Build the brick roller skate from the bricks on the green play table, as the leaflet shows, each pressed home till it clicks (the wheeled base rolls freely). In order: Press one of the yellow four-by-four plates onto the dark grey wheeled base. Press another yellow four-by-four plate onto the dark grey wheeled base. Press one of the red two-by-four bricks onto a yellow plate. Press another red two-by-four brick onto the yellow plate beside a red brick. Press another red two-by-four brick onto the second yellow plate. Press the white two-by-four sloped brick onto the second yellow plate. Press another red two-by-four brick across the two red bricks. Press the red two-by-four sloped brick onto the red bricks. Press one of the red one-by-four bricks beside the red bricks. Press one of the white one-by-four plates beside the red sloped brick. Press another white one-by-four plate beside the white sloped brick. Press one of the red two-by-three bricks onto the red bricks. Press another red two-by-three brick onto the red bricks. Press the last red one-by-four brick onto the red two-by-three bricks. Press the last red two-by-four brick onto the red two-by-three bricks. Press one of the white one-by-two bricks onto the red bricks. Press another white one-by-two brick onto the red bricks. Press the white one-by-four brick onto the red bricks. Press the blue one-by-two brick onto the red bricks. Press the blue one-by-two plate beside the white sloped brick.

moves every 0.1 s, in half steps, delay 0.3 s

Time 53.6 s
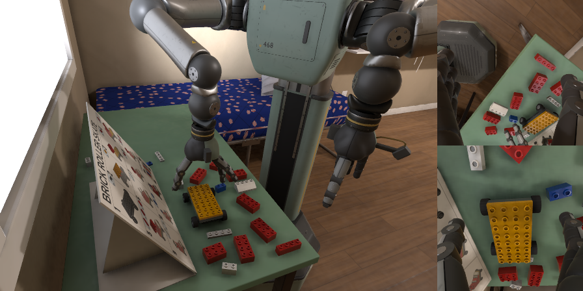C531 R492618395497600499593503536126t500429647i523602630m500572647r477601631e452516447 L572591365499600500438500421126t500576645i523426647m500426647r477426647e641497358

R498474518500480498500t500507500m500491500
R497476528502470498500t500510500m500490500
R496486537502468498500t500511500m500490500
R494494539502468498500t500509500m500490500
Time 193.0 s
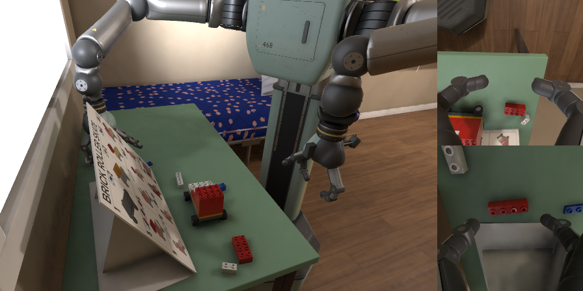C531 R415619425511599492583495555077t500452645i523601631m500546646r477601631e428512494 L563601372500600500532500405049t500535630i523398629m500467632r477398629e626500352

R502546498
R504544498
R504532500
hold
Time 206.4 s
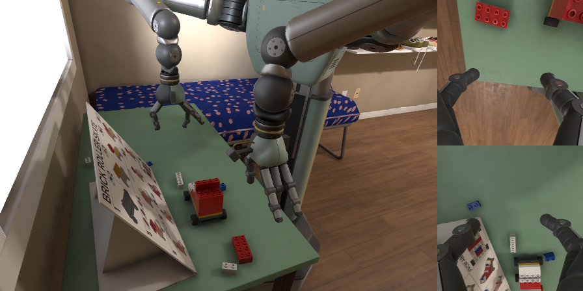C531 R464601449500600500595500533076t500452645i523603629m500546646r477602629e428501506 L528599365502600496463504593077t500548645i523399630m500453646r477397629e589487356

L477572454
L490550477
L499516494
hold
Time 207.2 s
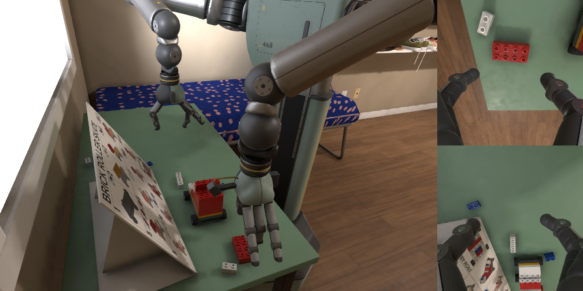C531 R464601449500600500595500533076t500452645i523603629m500546646r477602629e428501506 L521611351501600496475504597077t500548645i523399630m500453646r477397629e581495355

R504500498 L500498502
hold
hold
hold
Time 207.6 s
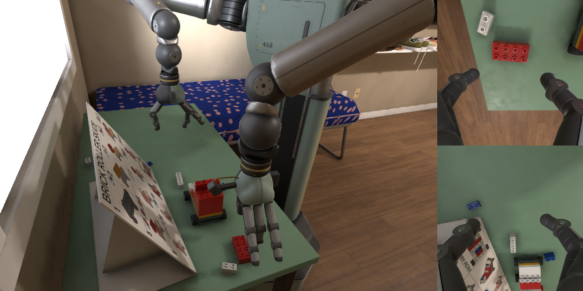C531 R464601449500600500595500533076t500452645i523603629m500546646r477602629e428501506 L521611351501600496475504597077t500548645i523399630m500453646r477397629e581495355

L502528500
L502552500
L502540502
L500512500
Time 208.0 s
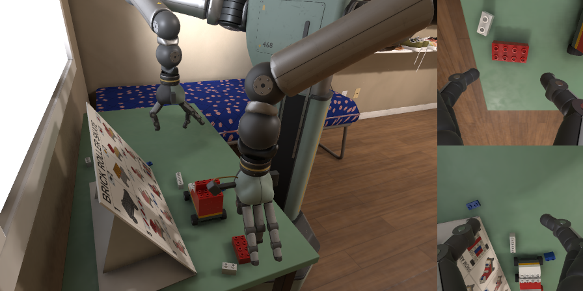C531 R464601449500600500595500533076t500452645i523603629m500546646r477602629e428501506 L520612351500600496475504597077t500548645i523399630m500453646r477397629e581495356

L502500502
hold
hold
hold
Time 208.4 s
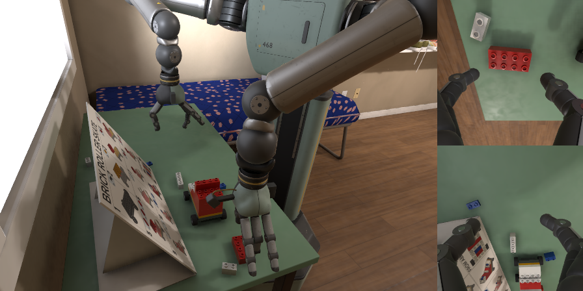C531 R464601448500600500595500533076t500452645i523603629m500546646r477602629e428501506 L520619351501600496475504597077t500548645i523399630m500453646r477397629e579500355

L500518496500502500500
L497538492
L499544494500502500500
L502538498
L502522502
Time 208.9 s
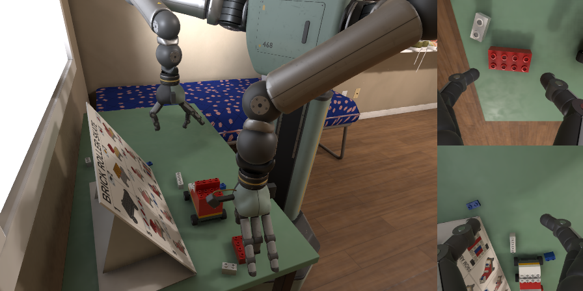C531 R464601449500600500595500533076t500452645i523603629m500546646r477602629e428501506 L520620350501600496476504597077t500548645i523399630m500453646r477397629e578501355

hold
hold
hold
Lt500499500i500499499m500502500
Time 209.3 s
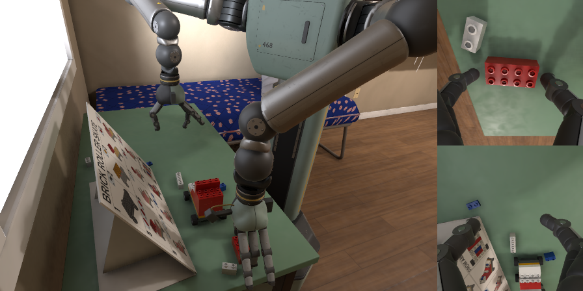C531 R464601449500600500595500533076t500452645i523603629m500546646r477602629e428501506 L520628350501600496477504597077t500548645i523399630m500453646r477397629e576506355

Lt500496500m500506500
Lt500492500m500509500
Lt500489500m500511500
Lm500505500
Lt500496500m500505500
Lt500495499m500511498r500502501
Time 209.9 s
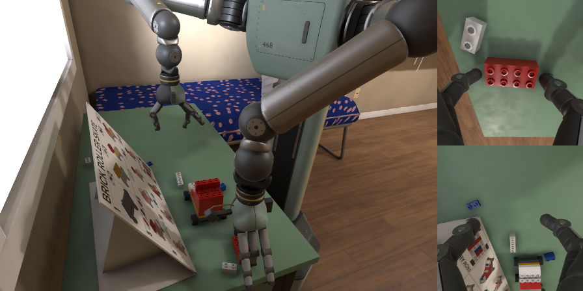C531 R464601449500600500595500533076t500452645i523603629m500546646r477602629e428501506 L520628350501600496477504597069t500545645i523399631m500458646r477397629e576506355

Lt500482497i500501501m500531492r500505504
Lt500469491i500504504m500547481r500506505
Lt500465489i500507506m500549478r500506505
L502496500t500464489i500507506m500548479r500506505
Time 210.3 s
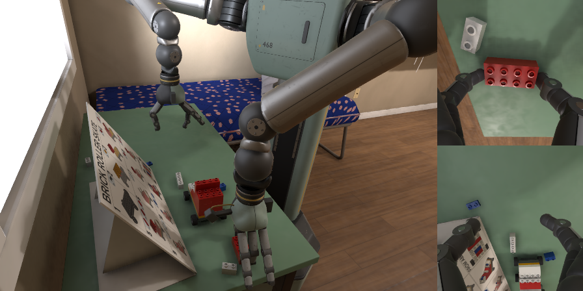C531 R464601449500600500595500533076t500452645i523603629m500546646r477602629e428501506 L520628350501600496477504597060t500540645i523399631m500463646r477398629e576506355

L502480500500496500500t500467490i500506505m500546481r500506505
L502460502500490500500t500469491i500505504m500543483r500507504
L500450502500478500500t500471492m500542484r500507504e516484496
L502450500500468498500t500472493i500503502m500541486r500507504e517496494
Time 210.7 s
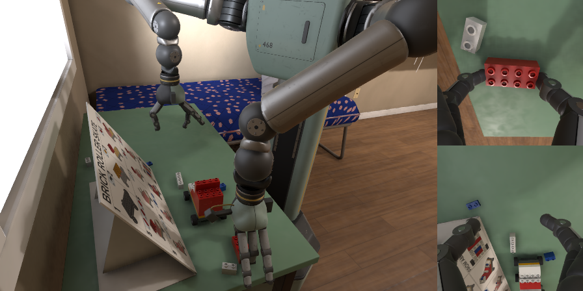C531 R464601449500600500595500533076t500452645i523603629m500546646r477602629e428501506 L520628350501600496477504597056t500539645i523405636m500465646r477405635e576506355

L502452500500464498500m500540486r500507504e514492497
L502452500500464500500t500473493m500539486r500507504e510486499
L502450500500464500500r500507503e512484499
L502450502500464500500
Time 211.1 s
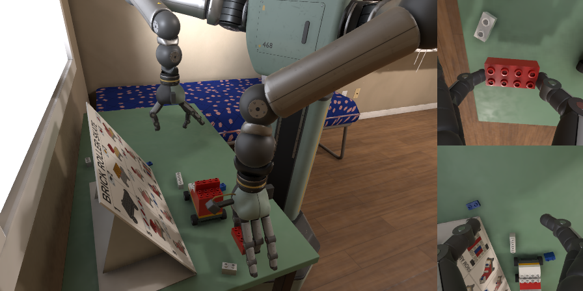C531 R464601449500600500595500533076t500452645i523603629m500546646r477602629e428501506 L520619350502600496462504593056t500539645i523411640m500465646r477413640e579503354

L502452502500464500500
L500452500500464500500
L498452504500464498500
L497452506500464498500e493472509
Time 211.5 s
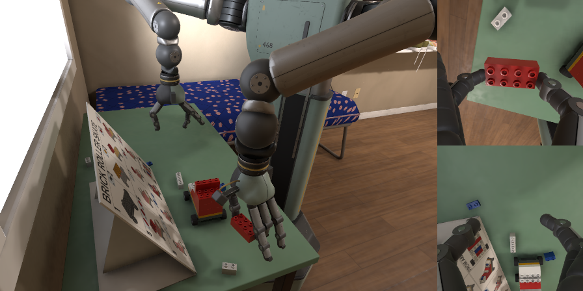C531 R464601449500600500595500533076t500452645i523603629m500546646r477602629e428501506 L520608350502600497438504579057t500539645i523413641m500465646r477421644e583499354

L489456513500464500500
L484462522500464500500
L479474530500466500500
L473484535500466500500
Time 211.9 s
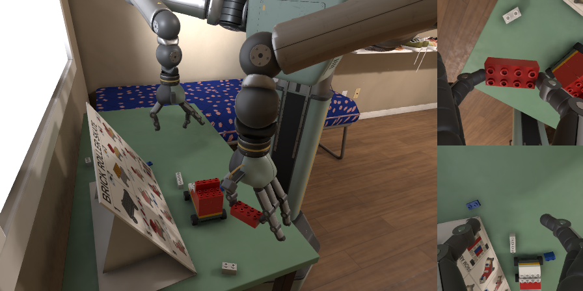C531 R464601449500600500595500533076t500452645i523603629m500546646r477602629e428501506 L519598350504600498419504559057t500539645i523413641m500465646r477422644e584494355

L472494537500464500500
L472498537500464500500e463500514
L472498537500464500500e461498516
L472496537500464500500
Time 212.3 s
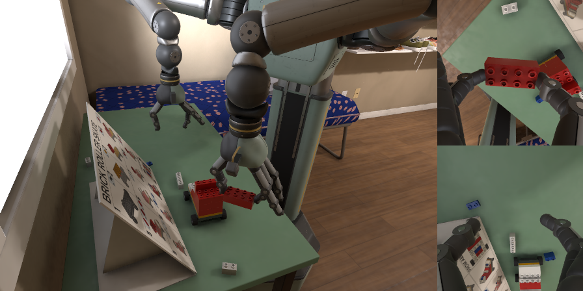C531 R464601449500600500595500533076t500452645i523603629m500546646r477602629e428501506 L514592356504600499406504535057t500539645i523413641m500465646r477422644e580493356

L472500537500464500500e463502516
L471502535500464500500e460496520
L471504535500464500500e464502518
L473508535500466500500
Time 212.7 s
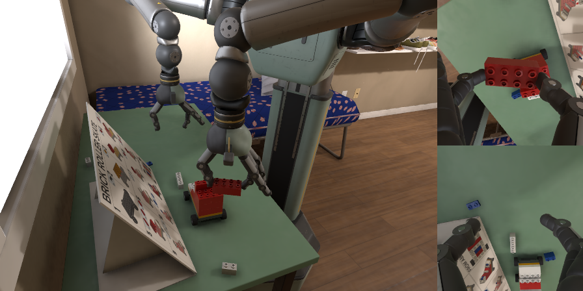C531 R464601449500600500595500533076t500452645i523603629m500546646r477602629e428501506 L508592364504600500400504508057t500539645i523413641m500465646r477422644e573493359

L481520526500468500500
L490530517500472500500
L499520506498486502500
L502506502498496502500
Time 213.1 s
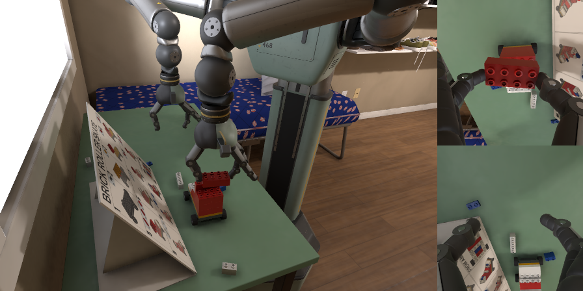C531 R464601449500600500595500533076t500452645i523603629m500546646r477602629e428501506 L501593372505600501402505481057t500539645i523413641m500465646r477422644e566493362

hold
hold
hold
hold
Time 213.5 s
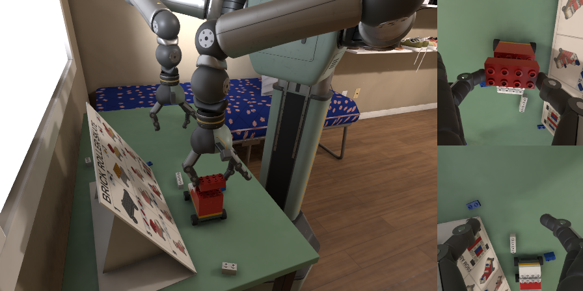C531 R464601449500600500595500533076t500452645i523603629m500546646r477602629e428501506 L499598374504600501405504469057t500539645i523413642m500465646r477422644e564497363

hold
L504498500
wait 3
L500504500
L498510498500502502500
L500514500
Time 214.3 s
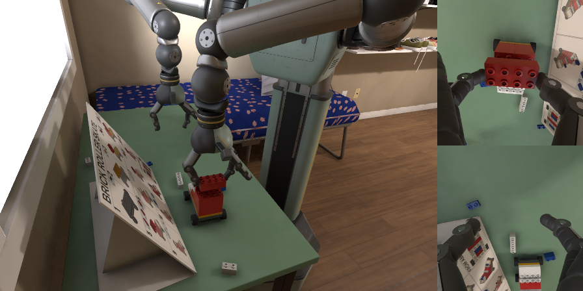C531 R464601449500600500595500533076t500452645i523603629m500546646r477602629e428501506 L499598374504600501405504469057t500539645i523413641m500465646r477422644e564497363

L502514502500500502500
L502516504
L502516502
hold
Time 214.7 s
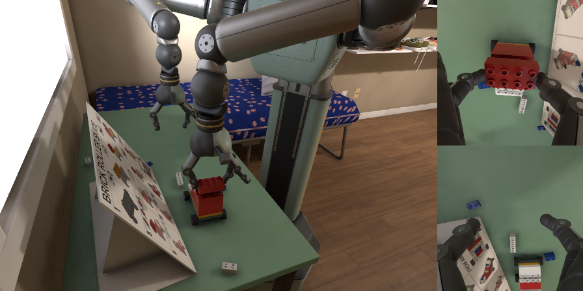C531 R464601449500600500595500533076t500452645i523603629m500546646r477602629e428501506 L499600374503600501405503470057t500539645i523413642m500465646r477422644e564498362

hold
L502498502
hold
hold
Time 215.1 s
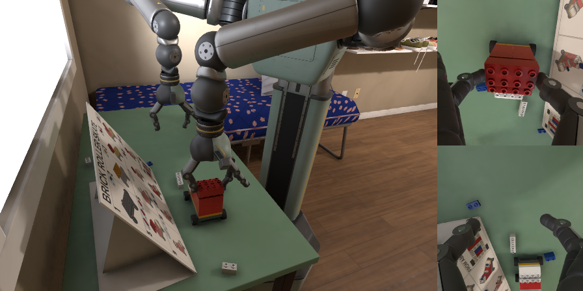C531 R464601449500600500595500533076t500452645i523603629m500546646r477602629e428501506 L498603374503600501405503469057t500539645i523413642m500465646r477422644e563500362

hold
L504500502
L502502502
L502504502
L502506502
hold
Lt500474494m500539487r500501501
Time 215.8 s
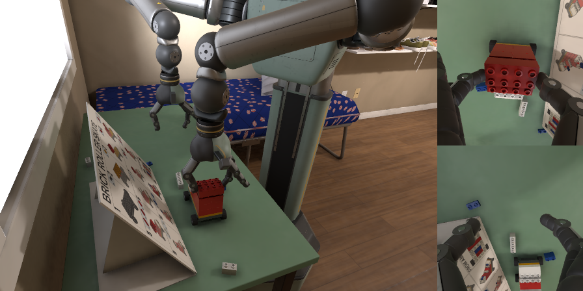C531 R464601449500600500595500533076t500452645i523603629m500546646r477602629e428501506 L498603374503600501405503469057t500539645i523413642m500465646r477422644e563501362

hold
R502498500
L504502500
L504506500
L504512500
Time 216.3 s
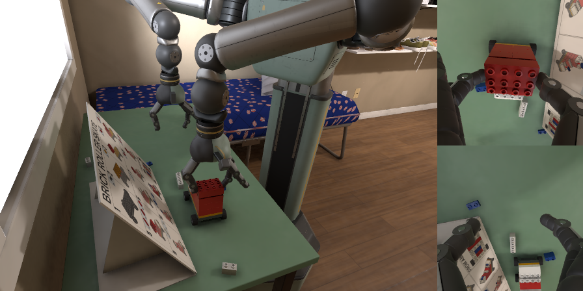C531 R464601449500600500595500533076t500452645i523603629m500546646r477602629e428501506 L498604374503600501405503469057t500539645i523413642m500465646r477422645e563501362

L504518500
L504522500
L504526500
L506528497
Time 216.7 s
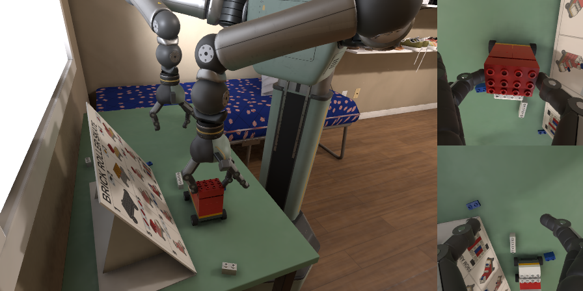C531 R464601449500600500595500533076t500452645i523603629m500546646r477602629e428501506 L498604374503600501405503469057t500539644i523413642m500464646r477423645e563501362

L506526499
L506526499
hold
hold
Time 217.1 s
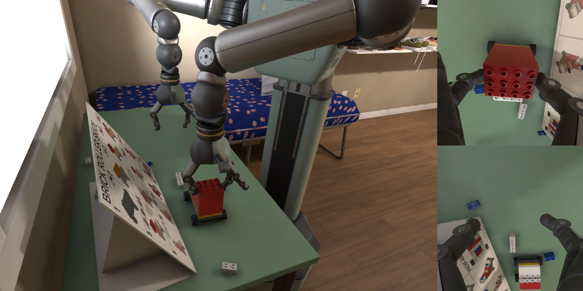C531 R464601449500600500595500533076t500452645i523603629m500546646r477602629e428501505 L498605374502600501405502469056t500538644i523413642m500464646r477423645e563502362

L504518502
L504512502
L502508500500500500500
L502502500
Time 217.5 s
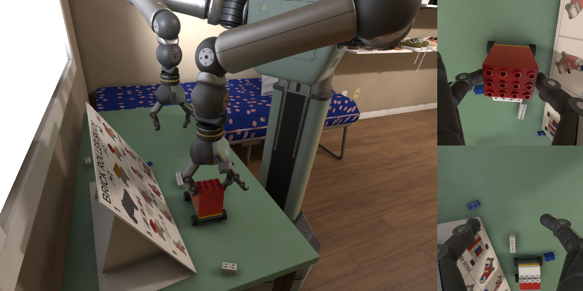C531 R464601449500600500595500533076t500452645i523603629m500546646r477602629e428501505 L498605374502600501405502469056t500538644i523413642m500463646r477423645e563502362

L504502496
L505502487
L508502479
L509504475
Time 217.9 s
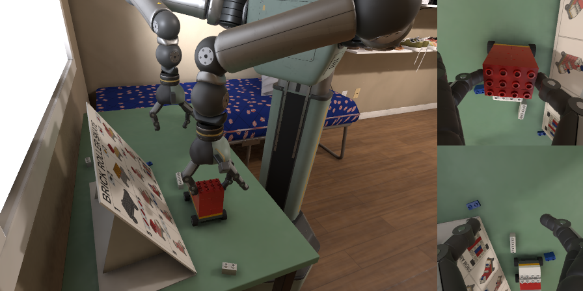C531 R464601449500600500595500533076t500452645i523603629m500546646r477602629e428501505 L498605374502600501405503469057t500538644i523413642m500463646r477423645e563502362

L511504473
L509504473
L508504479
L507504485
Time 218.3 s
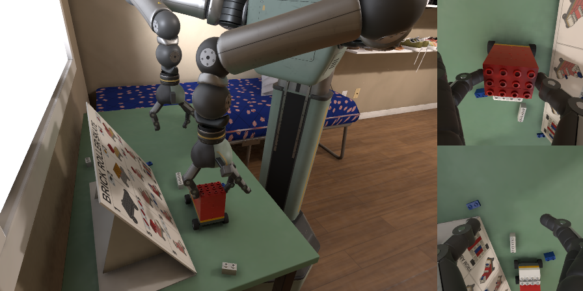C531 R464601449500600500595500533076t500452645i523603629m500546646r477602629e428501506 L499605370503600501405503469057t500538644i523413642m500463646r477423645e564502361

hold
hold
L502504498
hold
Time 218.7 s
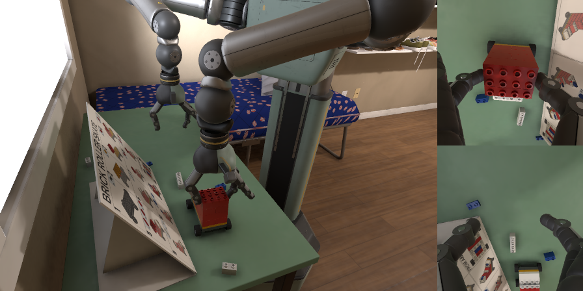C531 R464601449500600500595500533076t500452645i523603629m500546646r477602629e428501506 L501605365502600501405503469057t500538644i523413642m500463646r477423645e566502360

hold
hold
hold
L500502502t500478496m500536490
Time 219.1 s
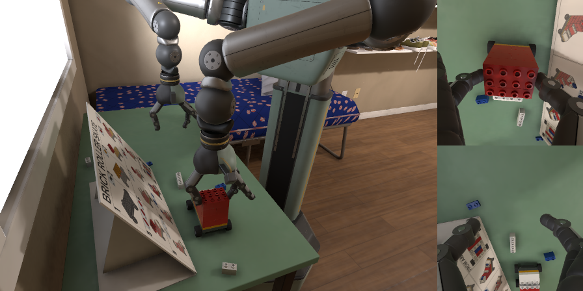C531 R464601449500600500595500533076t500452645i523603629m500546646r477602629e428501506 L501605365503600501405503469057t500538644i523413642m500463646r477423645e567502360

L500500502t500491499i500499500m500516498
Lt500501500m500500501
Lm500499500
L502500500t500501500
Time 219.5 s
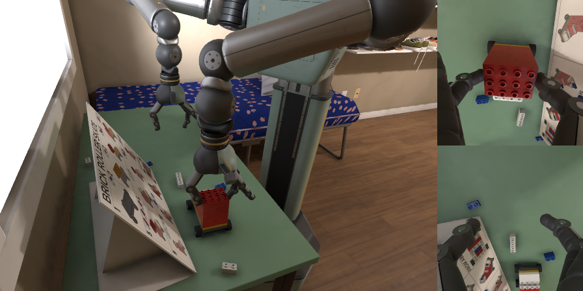C531 R464601449500600500595500533076t500452645i523603629m500546646r477602629e428501506 L501605365503600501405503469057t500538644i523413642m500463646r477423645e566502360

L502496500t500501500m500501500
L504478500t500502500m500499500
L505460493500504500500t500507500i500497499m500496500r500494497
L515456466502512500500t500508500i500491494m500493500r500486492
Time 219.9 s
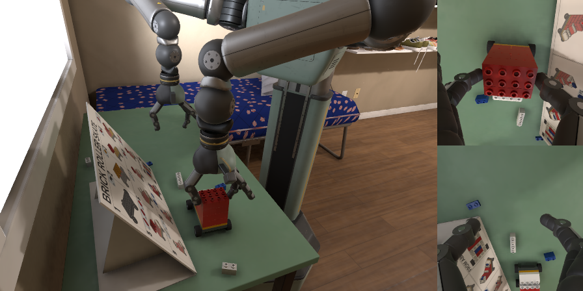C531 R464601449500600500595500533076t500452645i523603629m500546646r477602629e428501506 L501605365503600501405503469061t500539644i523413641m500460647r477423645e566502360

L528464439502518500500i500491493m500495500r500481489
L536480420500522500500t500503501i500495496r500484490
L539498412500524498500i500496497r500489492
L538520416500522498500r500494495
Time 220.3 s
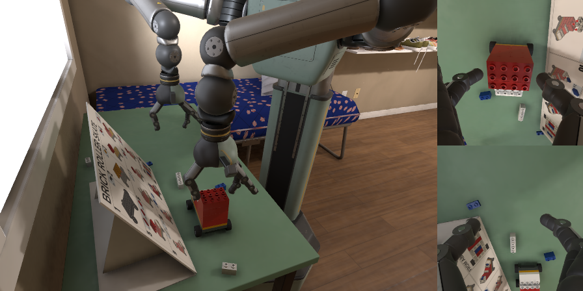C531 R464601449500600500595500533076t500452645i523603629m500546646r477602629e428501506 L502598362503600501404503473069t500544644i523409639m500457647r477417643e569498360

L533540426500522500500r500496496e500516496
L520568456500524500500i500496496e490536497
L508584483500524500500i500496496r500497497e485562495
L504580500500518500500e486562497
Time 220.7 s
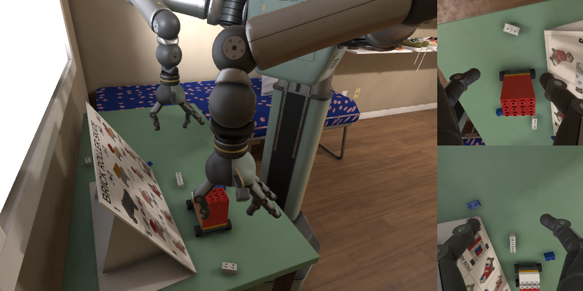C531 R464601449500600500595500533076t500452645i523603629m500546646r477602629e428501506 L510598343504600501401504490075t500547645i523405635m500454647r477401632e574496358

L502560502498512500500i500494495e486548501
L502534502e488528503
Lr500496496e492506503
L502498502500500500500
